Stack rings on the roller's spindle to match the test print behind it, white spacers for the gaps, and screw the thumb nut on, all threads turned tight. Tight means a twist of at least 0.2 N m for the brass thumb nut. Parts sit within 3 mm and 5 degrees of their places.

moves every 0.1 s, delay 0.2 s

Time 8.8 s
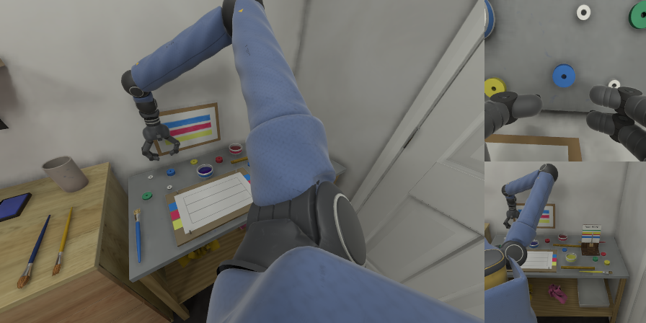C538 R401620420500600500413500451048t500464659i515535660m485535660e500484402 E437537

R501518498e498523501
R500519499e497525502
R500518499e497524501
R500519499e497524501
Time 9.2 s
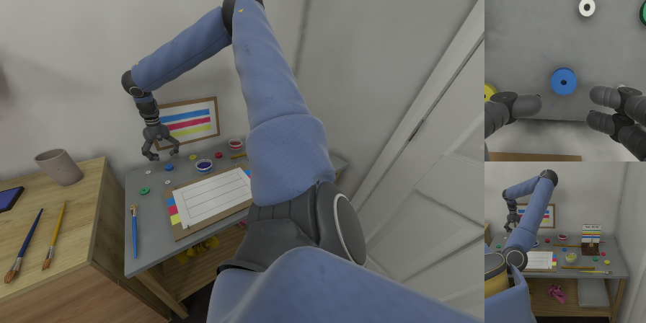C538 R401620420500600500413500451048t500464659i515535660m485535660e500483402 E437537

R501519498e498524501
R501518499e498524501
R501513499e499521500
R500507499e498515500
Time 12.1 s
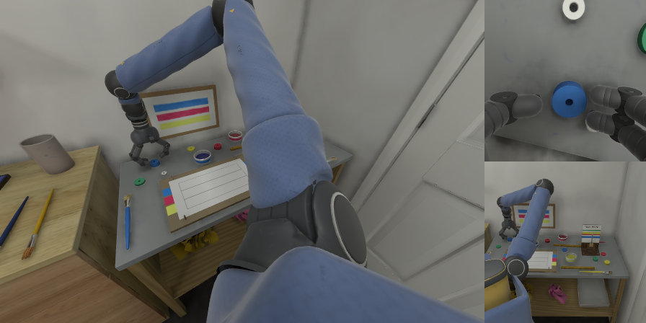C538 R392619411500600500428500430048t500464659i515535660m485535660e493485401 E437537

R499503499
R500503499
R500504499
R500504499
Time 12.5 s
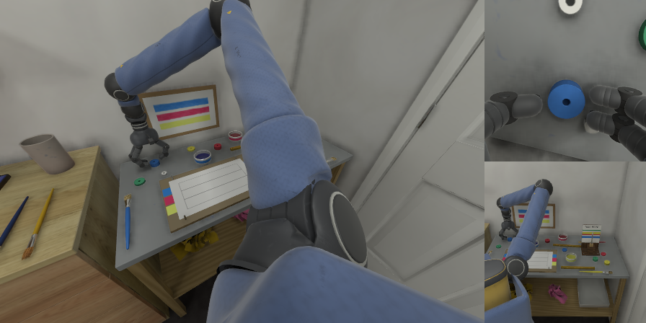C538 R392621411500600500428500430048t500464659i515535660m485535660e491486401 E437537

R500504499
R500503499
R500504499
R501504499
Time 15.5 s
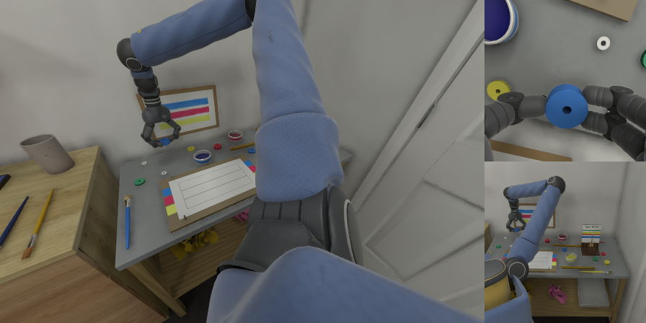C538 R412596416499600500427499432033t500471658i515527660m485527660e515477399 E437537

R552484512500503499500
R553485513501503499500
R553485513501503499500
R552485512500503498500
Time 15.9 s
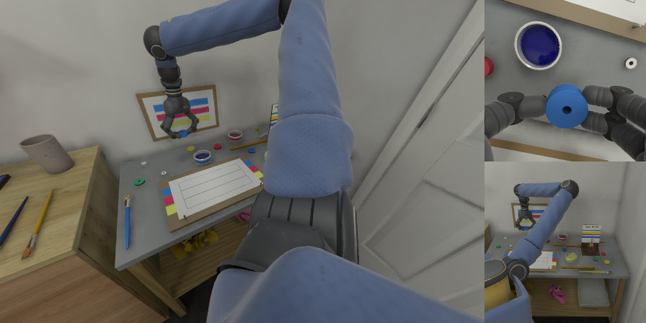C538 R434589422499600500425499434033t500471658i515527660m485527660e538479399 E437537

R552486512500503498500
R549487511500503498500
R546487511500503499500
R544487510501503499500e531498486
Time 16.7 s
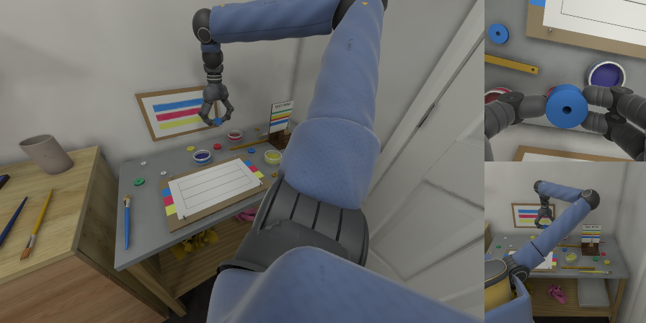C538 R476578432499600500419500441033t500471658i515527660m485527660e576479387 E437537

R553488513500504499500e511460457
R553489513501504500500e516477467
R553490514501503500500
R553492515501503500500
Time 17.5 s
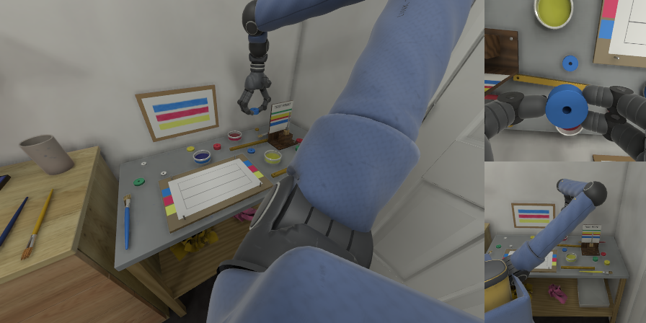C538 R517571444499600499414499448033t500471658i515527660m485527660e590463362 E437537

R552499516501502499500
R551500517
R550502517501501499500
R547502516t500504500i500495498m500495498
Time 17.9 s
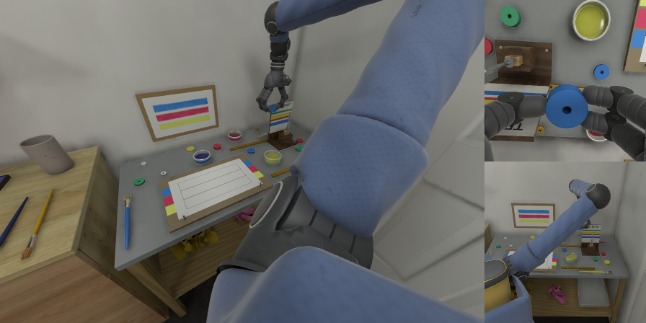C538 R539571451499600500413499450033t500471658i515527660m485527660e596463357 E437537

R541502513
R533502510
R523501507
R514499504
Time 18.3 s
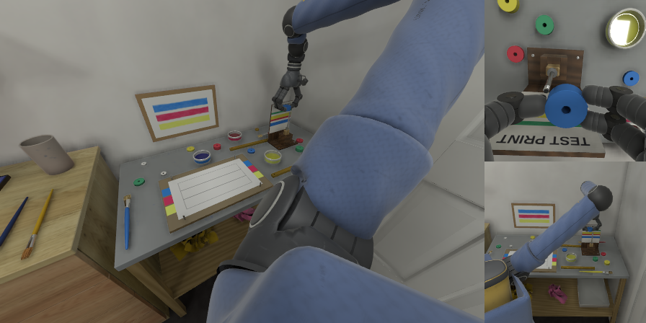C538 R558573458499600500413499451033t500470659i515526660m485526660e599464354 E437537

R506499501
hold
R499498499
hold
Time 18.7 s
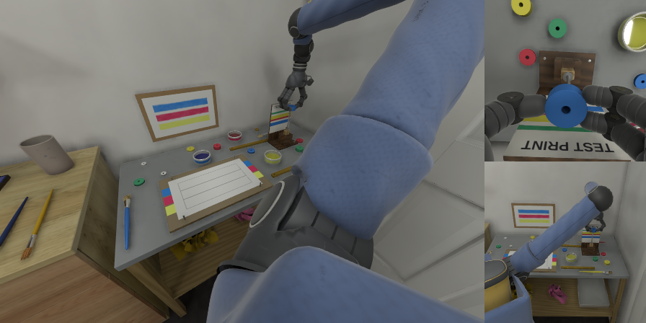C538 R563573460500600500413500451033t500470659i515526660m485526660e600464354 E437537

hold
hold
R499499500
hold
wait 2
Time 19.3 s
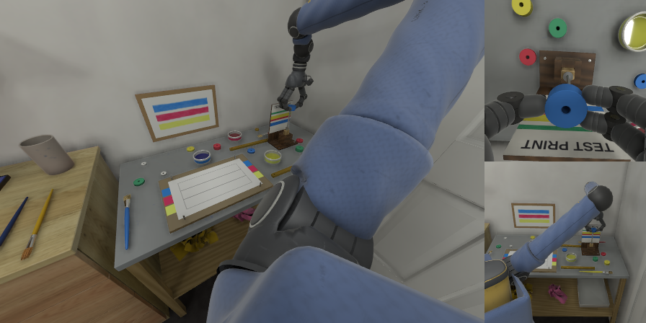C538 R563573460500600500413500451033t500470659i515526660m485526660e600464354 E437537

R498503497
R497507496
R498508496e500505506
R499507498
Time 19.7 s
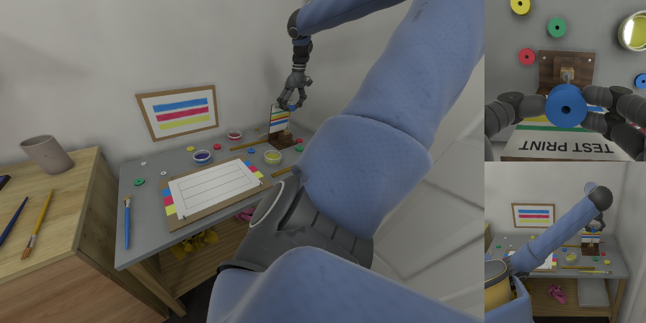C538 R563574460500600500413500451033t500470659i515526660m485526660e600464355 E437537

R500506498
R500508499
R501511499
R500516499
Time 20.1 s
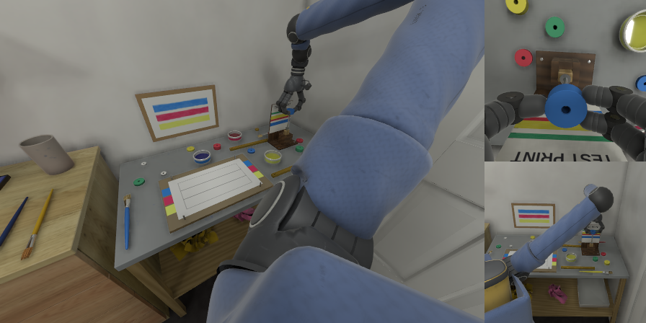C538 R562578459500600500413500451033t500470659i515526660m485526660e601466355 E437537

R500521499
R500525499
R500526499
R500523499
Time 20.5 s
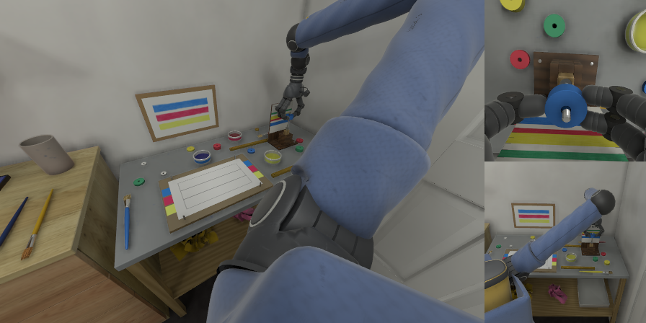C538 R562586459500600500413500451033t500470659i515526660m485526660e603469357 E437537

R499518498
R499515498
R500510499
R500506499t500505498i500496499m500496499
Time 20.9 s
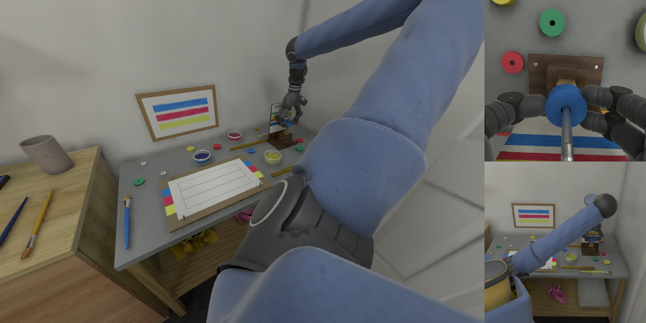C538 R562596459500600500413500451033t500470659i515526660m485526660e605474360 E437537

R500502499
hold
hold
Rt500502499i500498499m500498499
R500499499t500500501i500499500m500499500
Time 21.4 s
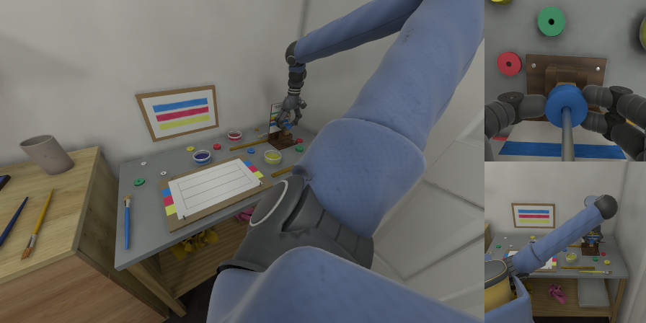C538 R562599459500600500413500451033t500470659i515526660m485526660e606476361 E437537

R500498499t500498500i500502500m500502500
R500496499t500497500i500503500m500503500
R500488499t500496500i500504500m500504500
R500477499t500494501i500507500m500507500
R500462498t500496500
R498452497
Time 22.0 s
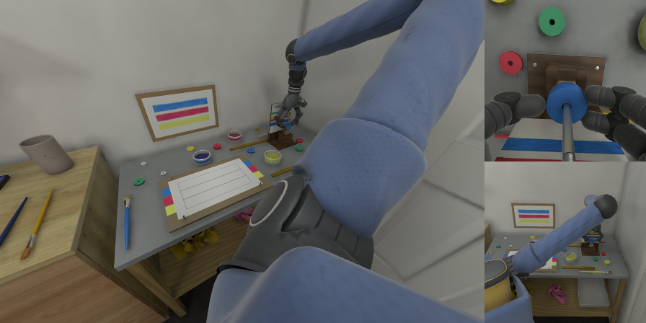C538 R562596459500600500413500451040t500467659i515530660m485530660e605475360 E437537

R492447495
R486448493
R478455490
R470464487
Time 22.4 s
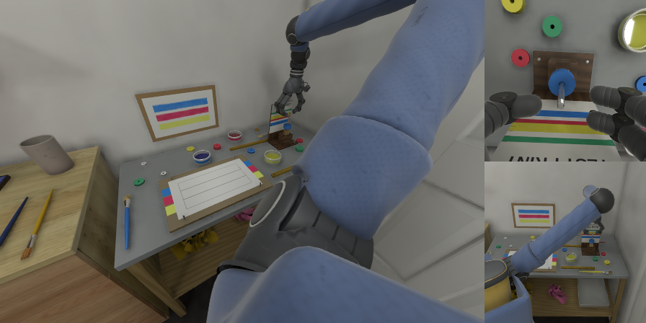C538 R559574458500600501413500451049t500464659i515535660m485535660e600464354 E437537

R462475483499500500500
R456484480
R452495478
R450502477
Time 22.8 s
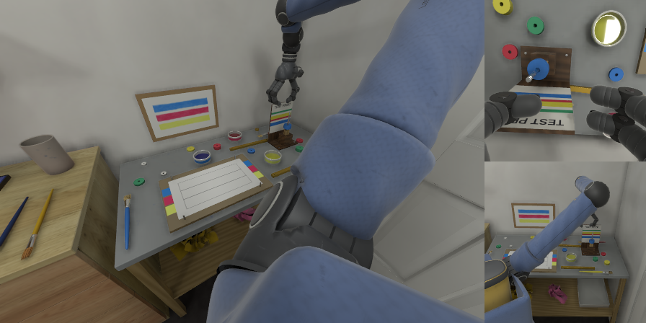C538 R544562452501600500413501451049t500464659i515535660m485535660e595458352 E437537

R450508477e493505514
R450511477
R450513477
R451513477
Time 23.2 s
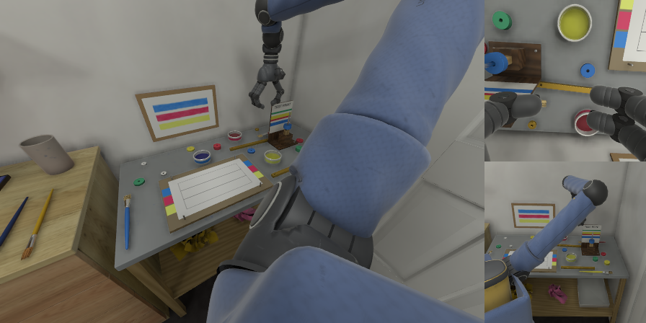C538 R526565444501600500413501451049t500464659i515535660m485535660e593459354 E437537

R451513477
R451512477
R451512477
R451512478
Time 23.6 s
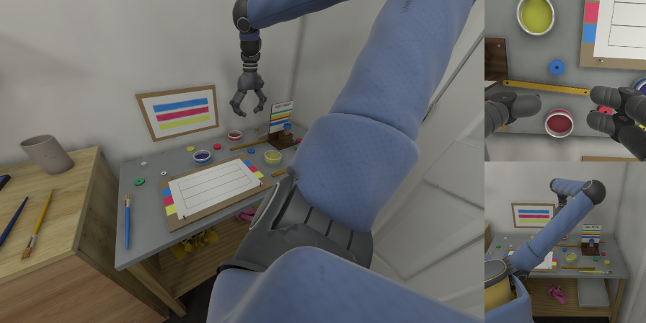C538 R505571434501600501413501451049t500464659i515535660m485535660e589461362 E437537

R451512477e476506523
R451512477
R451512477
R451512478
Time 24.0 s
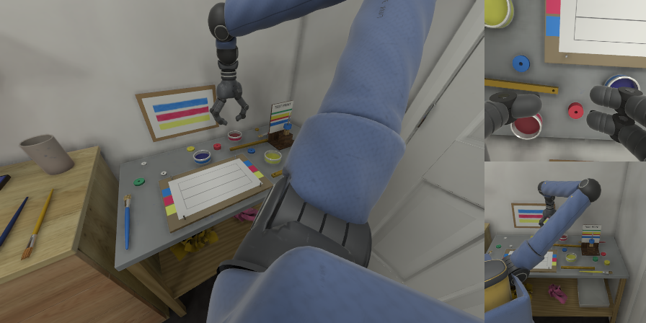C538 R481577424501600500413501451049t500464659i515535660m485535660e576463373 E437537

R451513478
R451512478
R450512477
R451512477
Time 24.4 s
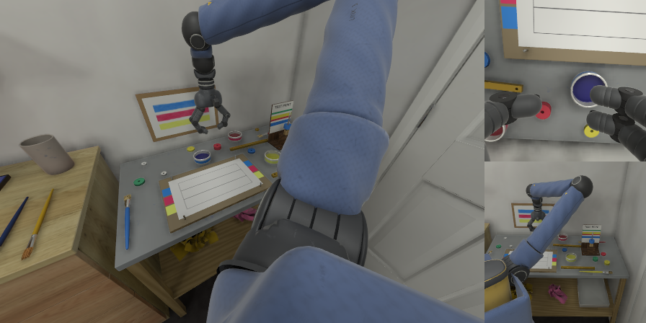C538 R460583415501600500413501451049t500464659i515535660m485535660e561464381 E437537

R451513478e455499512
R452515478499500501500
R453519478
R454522479
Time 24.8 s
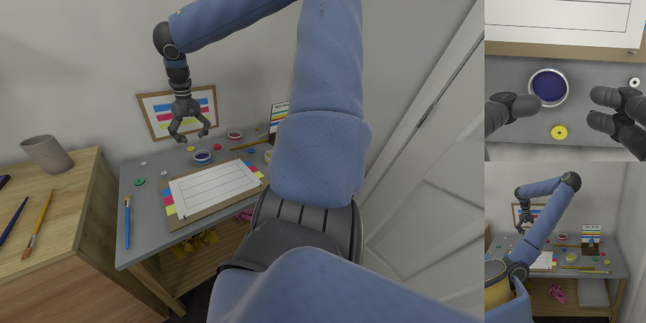C538 R440589406501600500413501451049t500464659i515535660m485535660e541462386 E437537

R456526480
R459530481
R463535483
R466537485
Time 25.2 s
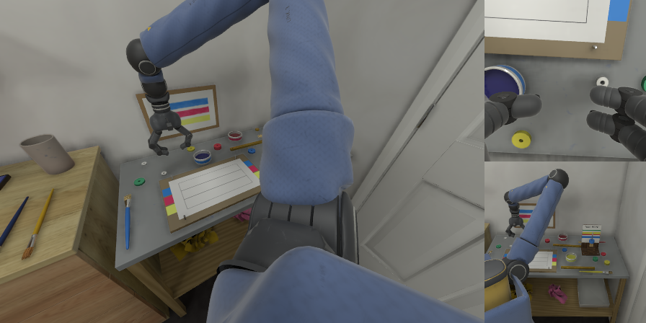C538 R421601398501600500413501451049t500464659i515535660m485535660e520464390 E437537

R474536487e468529519
R481532491e480540526
R489524495e491540526
R493516496e494526517
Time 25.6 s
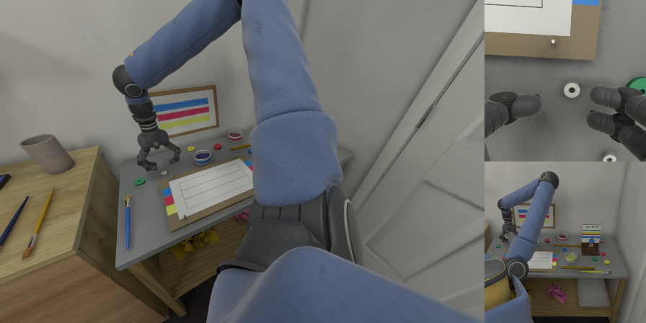C538 R411615393501600500413501451049t500464659i515535660m485535660e507470393 E437537

R497507497e496512507
R499501498e498506503
hold
hold
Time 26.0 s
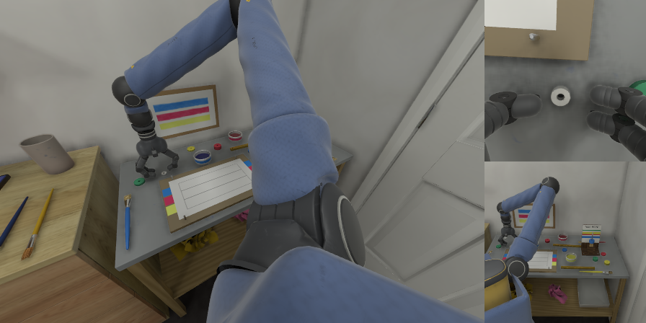C538 R408621392500600500413500451049t500464659i515535660m485535660e504480400 E437537

hold
hold
hold
R502498498
hold
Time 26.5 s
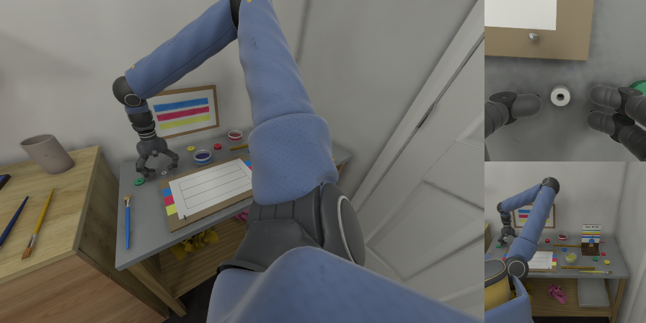C538 R408621392500600500413500451049t500464659i515535660m485535660e504480400 E437537

hold
hold
R500499499t500504500i500495500m500496500
R501500500t500510500m500495500
R503501500i500495500
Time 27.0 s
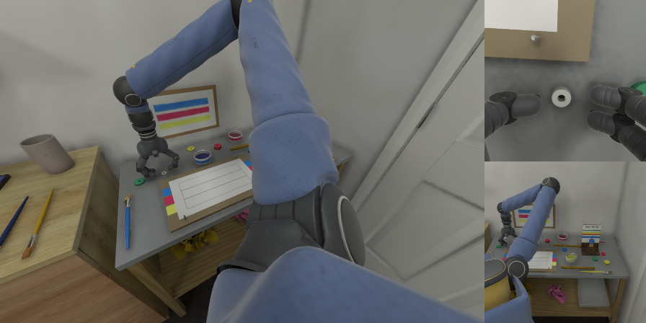C538 R408621392500600500413500451048t500464659i515534660m485534660e505480400 E437537

R504502501t500506500i500495500m500495500
R503502501i500495500m500495500
R502502500t500498500i500499500m500499500
R501503499t500500499i500499499m500499499
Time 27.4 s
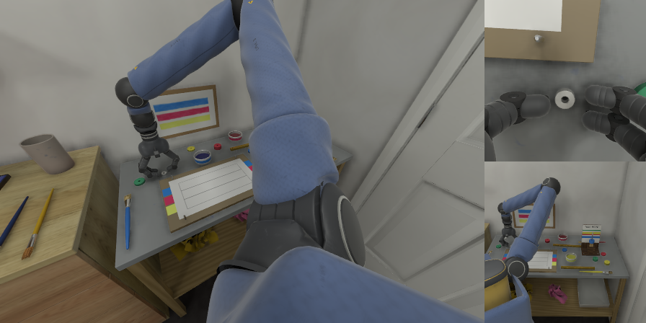C538 R409622393500600500413500451033t500473659i515529660m485529660e505481401 E437537

R501504499t500501500i500498500m500498500
R501503499t500500499i500498500
R500501499t500502499i500497499m500497499
Rt500500499i500499500m500499500
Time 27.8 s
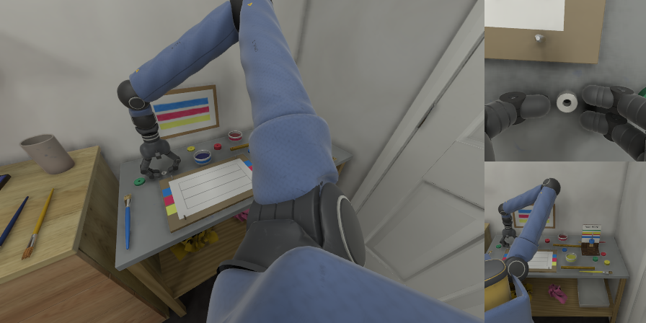C538 R410624393500600500413500451030t500473659i515526660m485526660e505482401 E437537

Rt500502500i500499500m500499500
Rt500499500
Rt500502501i500497501m500497501
Rt500504500i500496500m500495500
Rt500504501i500495500m500495500
Rt500504500i500495500m500495500
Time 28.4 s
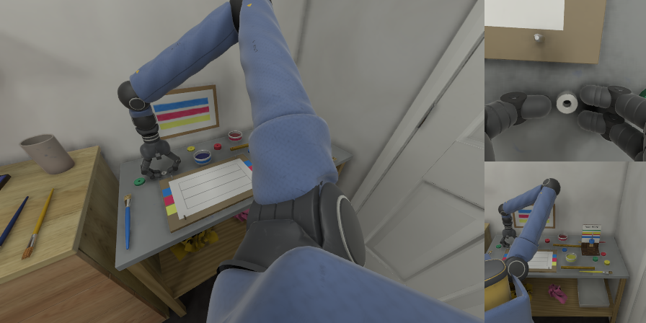C538 R410625393500600500413500451028t500474658i515524660m485524660e505482401 E437537

Rt500503500i500495500m500495500
Rt500503500i500495500m500495500
Rt500503500i500495500m500495500
Rt500504500i500495500m500495500
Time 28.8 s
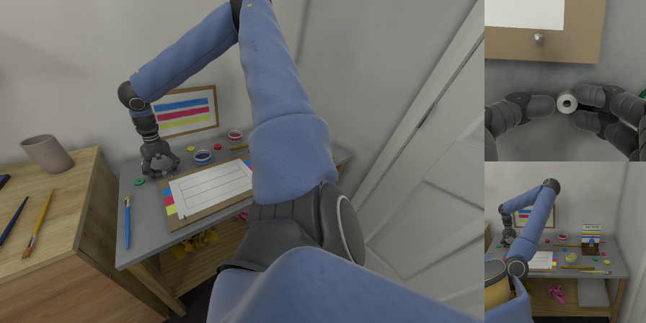C538 R410625393500600500413500451016t500479658i515518660m485518660e505482401 E437537

Rt500499500i500501500m500495500
R501499498t500500499i500499499m500500499
Rt500502498i500497498m500499498
Rt500504498m500499498
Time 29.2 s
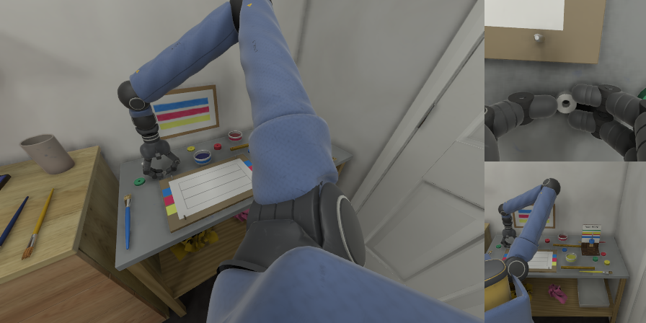C538 R410624393500600500413500451012t500480659i515516661m485514661e505482401 E437537

Rt500503499
Rt500503499
hold
hold
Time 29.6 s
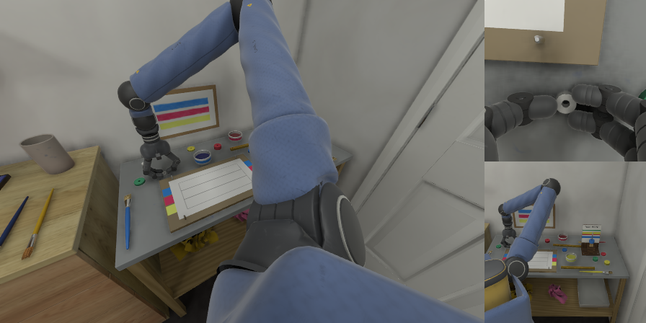C538 R410625393500600500413500451012t500480658i515516660m485514659e505482401 E437537

R500489499t500503499
R501477500i500496498m500498499
R506464502
R514457505t500503499
R523456509m500497499
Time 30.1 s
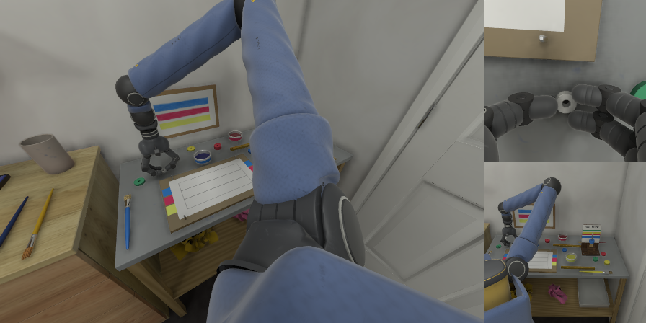C538 R411617393500600500413499451012t500481658i515516660m485514659e509479400 E437537

R532459512t500504498i500495497
R539465515
R543470517
R546476517
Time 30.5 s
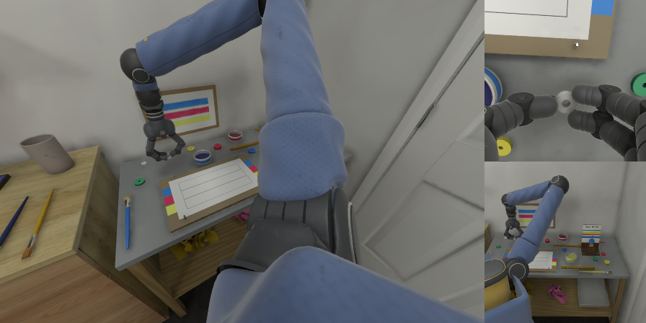C538 R423600398499600500413499451011t500481658i515516660m485514660e528474397 E437537

R548480518
R549483519
R549484519
R548485518e544516497
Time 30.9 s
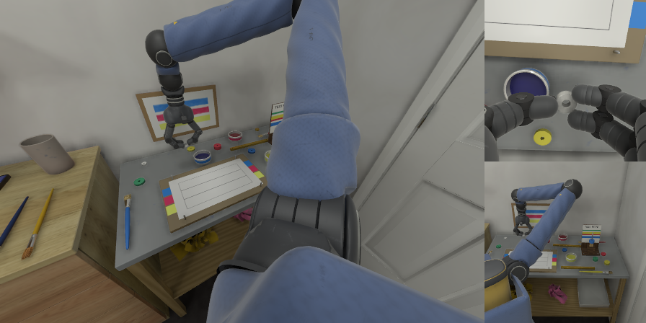C538 R442591406498600499413498451011t500481658i515516660m485514660e550478396 E437537

R548485518
R546487517e537508490
R543487516e530487478
R543486516e524466465
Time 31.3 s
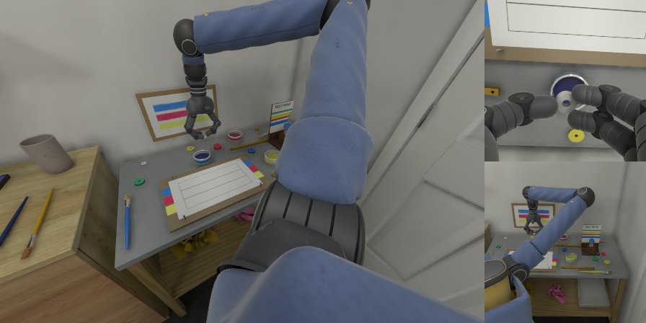C538 R459586413498600499413498451011t500481658i515516660m485514660e565483394 E437537

R547484517e521457457
R550484518e522467460
R550485519e519471461
R550487521e518478467
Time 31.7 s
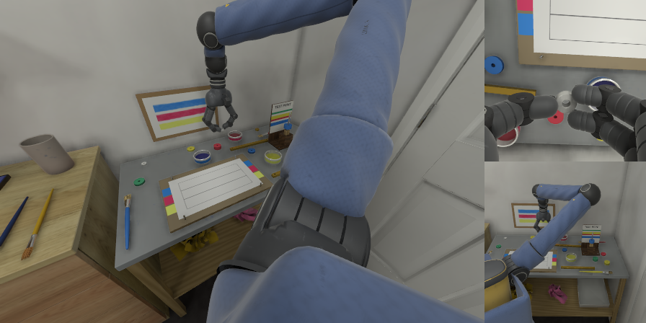C538 R478581421500600499413499451011t500481658i515516660m485514660e577473381 E437537

R550486520e519487474
R549488519e520495480
R549489520
R549491521501500499500
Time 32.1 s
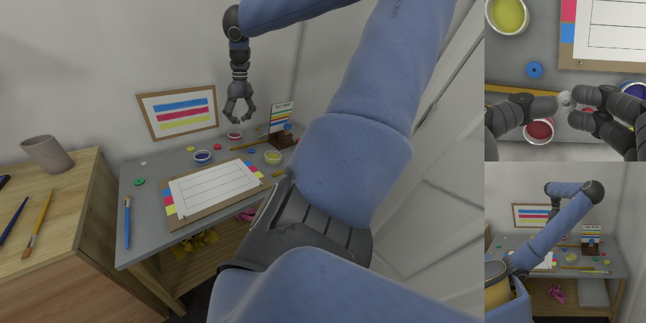C538 R499576430499600499413499451011t500481658i515516660m485514660e586463366 E437537

R550492521e518505489
R550494521e517507492
R549495521
R548496522
